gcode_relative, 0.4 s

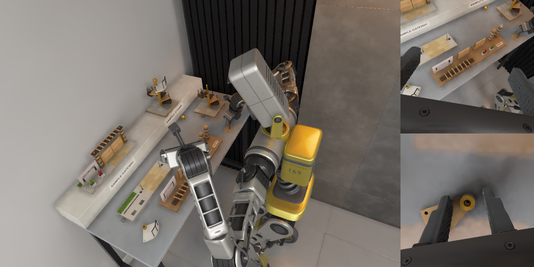R 391 -330 21, 33 -9 -94, -28 -96 0, 39. L 249 313 510, 59 -56 -58, -72 -70 -6, 110. Base. Camera -150 780 1153, 41 -59 -70, -88 -46 -12

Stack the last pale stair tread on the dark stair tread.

T1 G91 G1 X0.0 Y0.0 Z0.0 A0.0 B0.0 C0.0 S0.0
